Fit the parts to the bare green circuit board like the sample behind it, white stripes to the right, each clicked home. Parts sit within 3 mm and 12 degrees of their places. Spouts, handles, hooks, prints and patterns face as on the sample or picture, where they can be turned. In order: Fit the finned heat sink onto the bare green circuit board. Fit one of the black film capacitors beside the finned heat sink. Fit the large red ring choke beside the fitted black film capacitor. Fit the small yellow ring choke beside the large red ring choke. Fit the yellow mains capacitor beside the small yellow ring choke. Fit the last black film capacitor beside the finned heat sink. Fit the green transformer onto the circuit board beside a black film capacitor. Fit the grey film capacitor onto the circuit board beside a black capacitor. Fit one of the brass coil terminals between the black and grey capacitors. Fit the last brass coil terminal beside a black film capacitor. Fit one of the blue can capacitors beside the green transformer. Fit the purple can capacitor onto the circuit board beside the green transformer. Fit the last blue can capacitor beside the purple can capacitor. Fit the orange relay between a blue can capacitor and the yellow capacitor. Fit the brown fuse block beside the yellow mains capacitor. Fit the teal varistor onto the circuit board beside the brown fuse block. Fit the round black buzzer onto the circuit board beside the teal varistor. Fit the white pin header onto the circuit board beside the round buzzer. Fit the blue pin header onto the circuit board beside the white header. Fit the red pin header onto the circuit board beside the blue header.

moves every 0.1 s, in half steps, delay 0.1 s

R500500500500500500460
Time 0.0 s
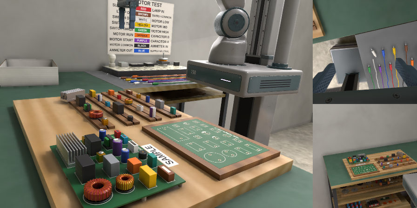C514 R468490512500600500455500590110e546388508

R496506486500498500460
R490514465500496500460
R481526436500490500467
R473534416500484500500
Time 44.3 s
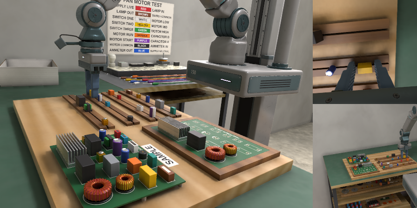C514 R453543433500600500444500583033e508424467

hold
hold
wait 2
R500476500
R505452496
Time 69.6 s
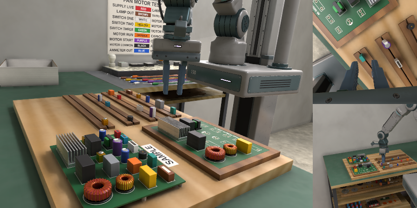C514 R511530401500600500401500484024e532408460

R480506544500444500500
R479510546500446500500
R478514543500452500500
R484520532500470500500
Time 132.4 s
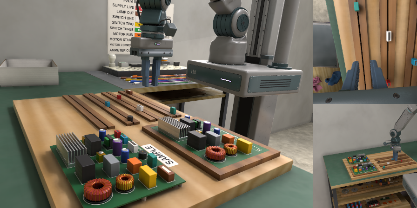C514 R494530426500600500417500444020e523405476

R444500592
R447502587
R455510576
R464516560
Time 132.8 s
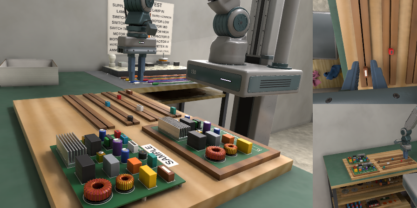C514 R484531444500600500417500444020e519404487

R476522539
R486522522
R495516509
hold
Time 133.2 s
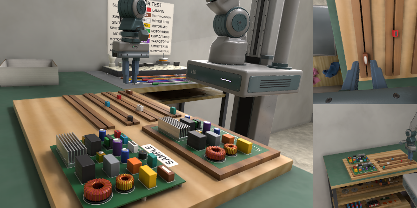C514 R480535449500600500417500444020e516406489

hold
hold
R498518499
R498534499
R498540499
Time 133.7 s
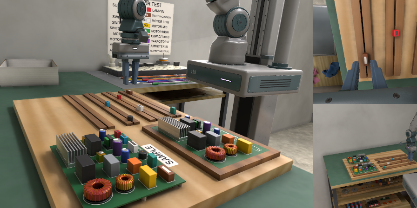C514 R480538449500600500417500444020e514408487

R498530499
R500518500
hold
hold
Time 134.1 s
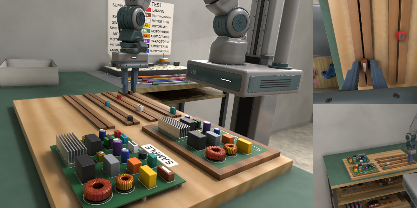C514 R480543449500600500417500444020e512410485

R502498501500500500480
hold
R500500500
hold
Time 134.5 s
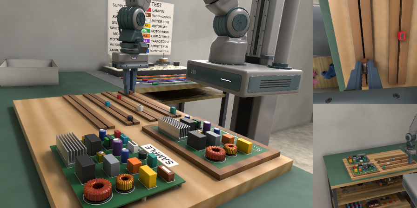C514 R480543449500600500417500444009e512410486

hold
hold
R500476500
R503454495
R515442481
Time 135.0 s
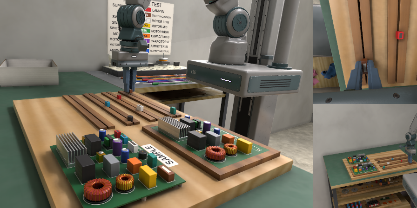C514 R480538449500600500417500444009e514408487

R529448461
R545464436
R557482418
R562496409
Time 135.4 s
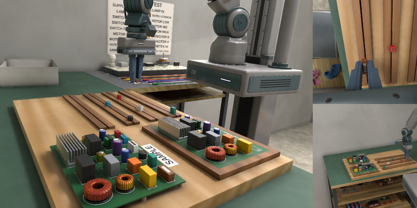C514 R488531437500600500417500444009e521404483

R562500409
R564502410
R564500410
R564500410
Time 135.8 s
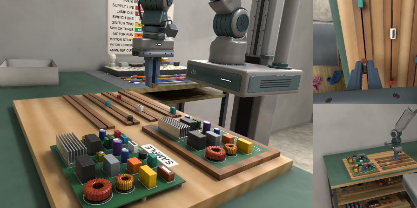C514 R502531418500600500417500444009e525405471

R564500410
R564500410
R563500407
R563500407
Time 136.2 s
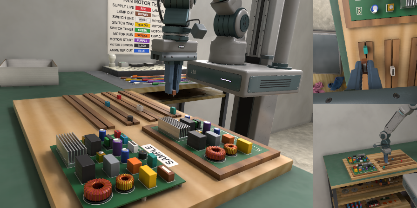C514 R515531399500600500417500444009e530409459

R564500410
R564500410
R564500410
R563500407
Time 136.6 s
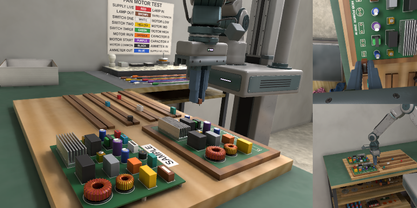C514 R529531380500600501417501444009e536416447

R564500410
R561500415
R555502423
R545508436
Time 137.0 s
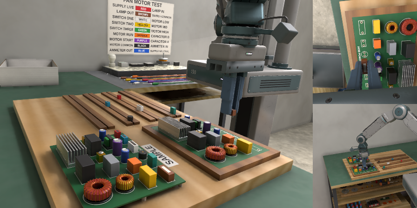C514 R541531362500600501417501444009e543424436

R535512449
R524514465
R514514478
R506510490
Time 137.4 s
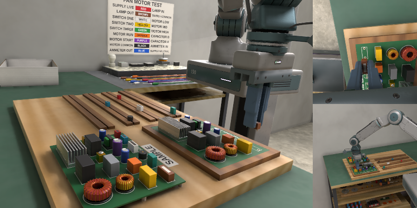C514 R547534354500600501417501444009e546431430

hold
hold
hold
R501510498499500502500
R504522497
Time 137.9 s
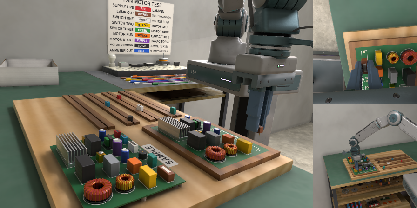C514 R547535353500600500417500444009e546432430

R504528497
R501526498
R501522498
R501518498
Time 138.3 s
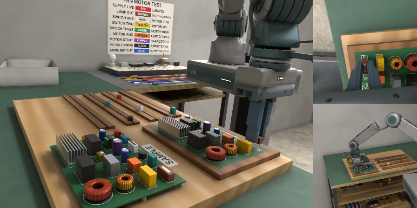C514 R548540353500600500417500444009e547435428

R500514500
R499512502
hold
hold
R499504502
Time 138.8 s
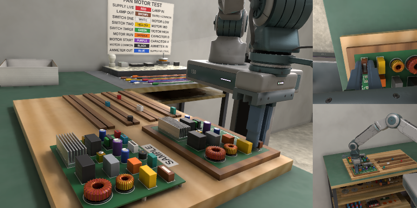C514 R548541353500600500417499444009e547435428

R499496502
R498492503
R497490505
R498496503500498500500
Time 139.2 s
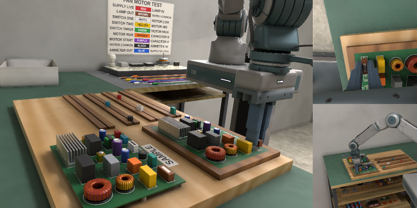C514 R547540353500600500417500444009e547434428

R500504500
R501508498
R501510498
R500508500
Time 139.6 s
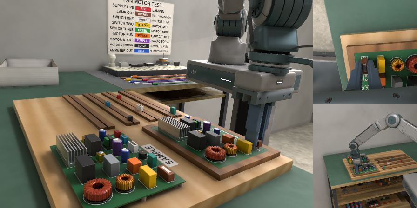C514 R548541353500600500417500444009e547435428

R500508500
hold
hold
R499514502
R499524502
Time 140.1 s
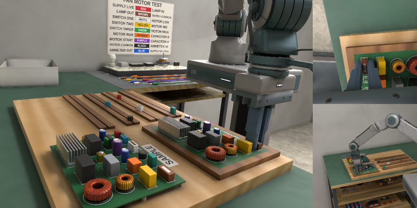C514 R548542353500600500417500444009e547436427

R499534502
R499542502
R499544502
hold
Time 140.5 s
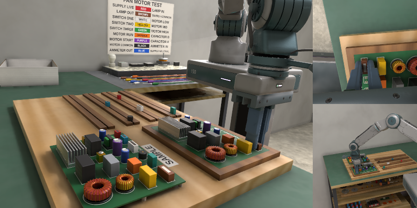C514 R548542353500600499417499444009e547436427

hold
R499522502
R499504502502500501510
R499500502500500500509
hold
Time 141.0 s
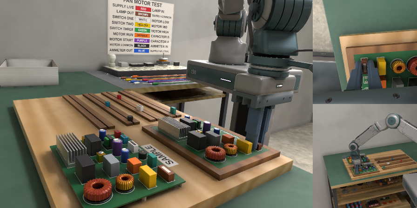C514 R548542353499600500417500444019e547436428

R500496500
hold
hold
hold
